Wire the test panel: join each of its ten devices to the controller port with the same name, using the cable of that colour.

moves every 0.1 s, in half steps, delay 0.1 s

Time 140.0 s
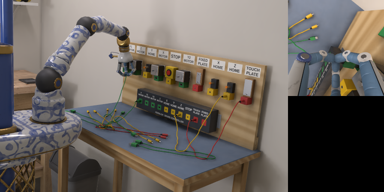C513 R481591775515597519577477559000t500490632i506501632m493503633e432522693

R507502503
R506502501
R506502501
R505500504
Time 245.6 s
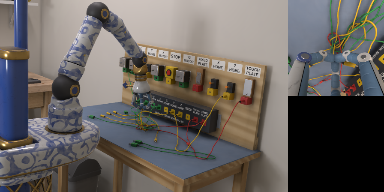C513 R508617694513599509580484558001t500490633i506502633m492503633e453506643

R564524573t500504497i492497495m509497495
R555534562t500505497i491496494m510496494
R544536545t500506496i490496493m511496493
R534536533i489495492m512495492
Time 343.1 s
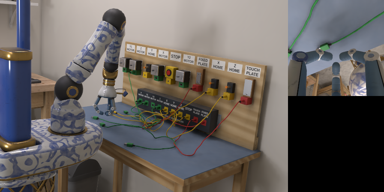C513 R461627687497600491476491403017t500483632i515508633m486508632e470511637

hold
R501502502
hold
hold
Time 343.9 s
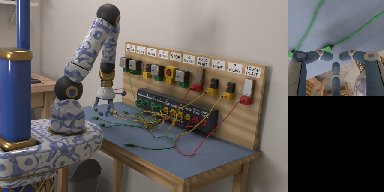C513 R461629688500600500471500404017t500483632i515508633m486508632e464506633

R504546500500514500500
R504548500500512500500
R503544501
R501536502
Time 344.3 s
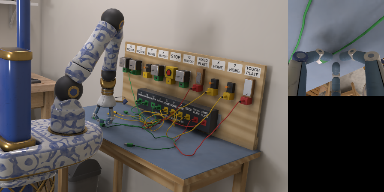C513 R462639688500600499461499408017t500483632i515508633m486508632e468511639

R500526500
R502518499
R500510500
hold
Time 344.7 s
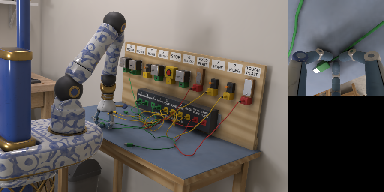C513 R462644688500600499461500408017t500483632i514508631m486508632e470514644

hold
Rt500502500i502502502m502499500
Rt500505500m504498500
Ri502501502
Rt500504500i503501502m504497500
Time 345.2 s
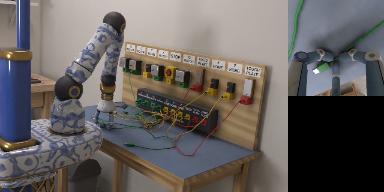C513 R462644688500600500461500408014t500486632i515509630m488507632e469514644

Rt500504500m504497500
Rt500504500m504497500
Rt500499500m500500501
Rt500502499i498499501m503498498
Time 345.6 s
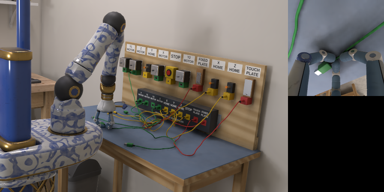C513 R462644688500600500461500408009t500490633i515509630m491505633e469514644

Rt500505497i495497499m507496495
Rt500507496i492496497m509494493
Ri493496497
hold
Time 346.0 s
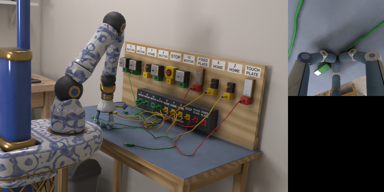C513 R462644688500600500461500408006t500491632i514508630m493504631e469514644

hold
R500494500
R498486501
R500482500i497498500m506495496
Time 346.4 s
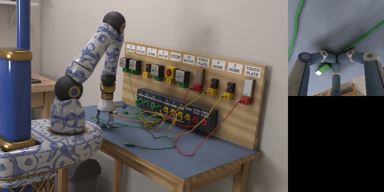C513 R462644688500600500461500408003t500492632i510506628m494505631e469514644

R500478500t500503499i501501503m504497498
R500472500i503502503m503497498
R500466500i502501502m504497498
R500462500
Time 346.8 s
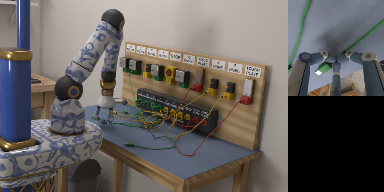C513 R462638688500600500461500408003t500492632i510506630m493505632e468511640

R500462500
R501464502m504496497
R500472500
R500484500
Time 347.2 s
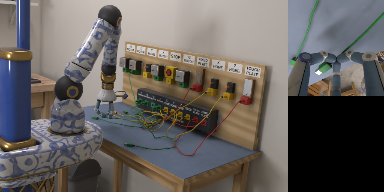C513 R462630688500600500461500408003t500492633i510506630m494505632e465508634

R500494500t500504498
hold
hold
R497496511m505496497
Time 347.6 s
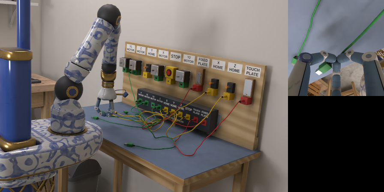C513 R462629688500600500461500408003t500492633i510506630m494505633e465507633

R492490526
R488482538
R483478548i499500500
R480472562
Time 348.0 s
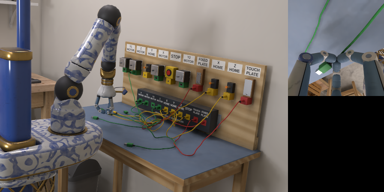C513 R460626694500600500461500408003t500492633i510506630m494505633e465508635

R478468575500502500500
R483468576500510500500
R494468574500520500500
R513474567503534501500
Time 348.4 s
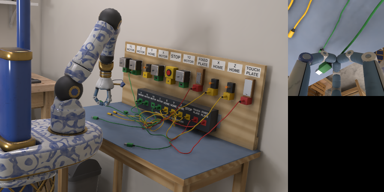C513 R457620709500600499457499410002t500492633i509506630m494505633e465511642

R530482557503546501500
R549488541503556501500
R560496529503564501500t500504497i500499500m505495496
R567500517503570501500
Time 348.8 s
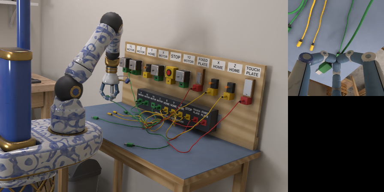C513 R464616721499600501427500431002t500492633i509506630m494505633e466515648

R570504511500572500500t500505496i499499499m506495495
R570504506500572500500t500506496i498499499m507494495
R570506506502572499500i497498498m508494494
R570508511503570498500t500507495i497498498m509493493
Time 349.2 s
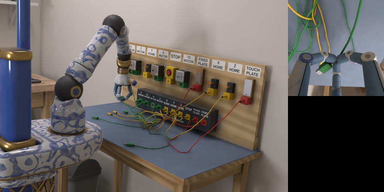C513 R479617723499600502402499479001t500492633i509505629m494505633e468517650

R567510513502566499500t500508495i496498498m510493493
R566514516502560499500
R564518519502552499500
R560524524502538499500i496498497m510492492
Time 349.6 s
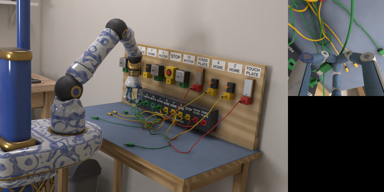C513 R494619726500600503403499526000t500493633i508504630m494506633e471521653

R553528528501522497500t500506496i499499499m508493494
R546530528501510497500t500507495i498499498m509493493
R538530528i497498498m510492493
R528524523t500508494i496498497m511492492
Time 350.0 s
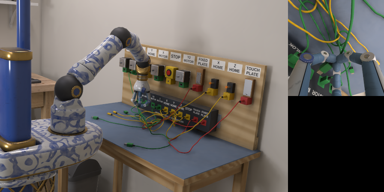C513 R504625731501600503408500540000t500493633i508504630m494506633e476530660

R518516517
R508508509t500507495i497498498m509493493
Rt500505496i499500500m507494495
Rt500505497i500501500m506495496
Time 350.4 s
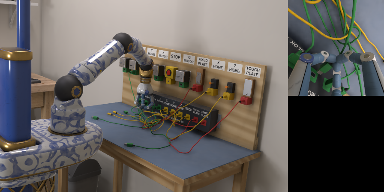C513 R508629735501600503408500540000t500493633i508504630m494505633e478536663

hold
hold
R509496499
R516492499
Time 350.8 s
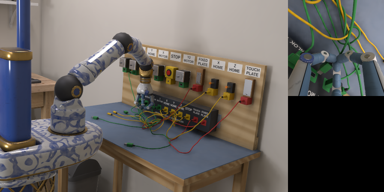C513 R508628735502600504408500540001t500493634i508505630m494506634e478536663

R513494502
R508498505
R504500507
R503502505
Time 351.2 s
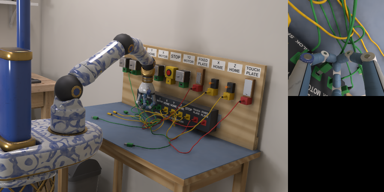C513 R511628735502600504408500540001t500493634i508505630m494506634e479537663

R503502505
R503502505
R503500505
R505500504
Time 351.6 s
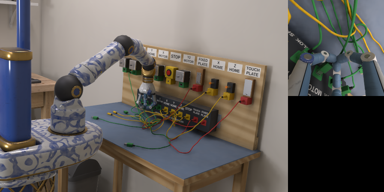C513 R512628736502600504408500540001t500493634i508505630m494506634e479539664

R505496504504500495500i499499499m506494495
R503494505507500489500t500506496i498499499m507493494
R502492503508500486500t500506495i497498498m508492493
R502490503508500486500t500507495i496498498m509491493
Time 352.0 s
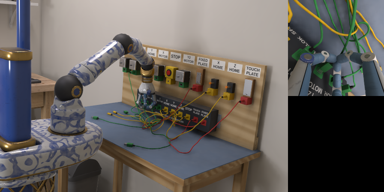C513 R512628737505600506408502540001t500493634i509505630m494507634e478537664

R502490503508498486500t500508494i496497497m510491491
R502492503509498488500i495497497m511490491
R502494503506500491500
Rt500508494
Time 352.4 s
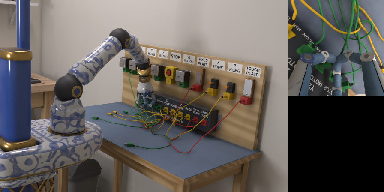C513 R512626738515598512409509539000t500494634i508505630m495506634e475532662

hold
hold
R506498506t500514488i488493489m518486482
R511498510t500521480i479488478m526481468
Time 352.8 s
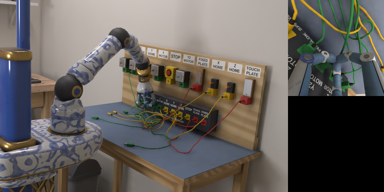C513 R512626738516598512409510540000t500494634i508504630m495506634e474531662

R516500514t500525475i476486471m530480460
R518500515
R519504516i476485471
R519504516m529478461
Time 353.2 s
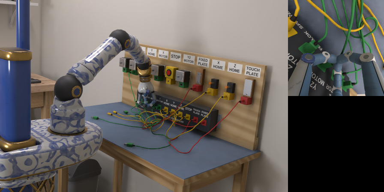C513 R513626739516598512409510540000t500496633i507505630m495508633e475533663

R520502521
R522502524m529477462
R525498525t500522478i477485473m528478465
R524494523t500520481i479486477m523479471
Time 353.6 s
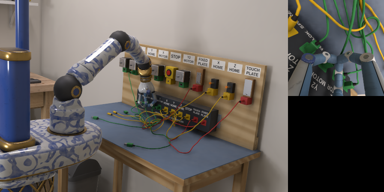C513 R514626740516598512409510540000t500496633i507505630m499509631e475535664

R525496522t500518484i481488481m521479476
R528498523t500516486i483489484m519480480
R527500525t500513488i486490487m516482483
R523502526t500511490i488492490m512483487
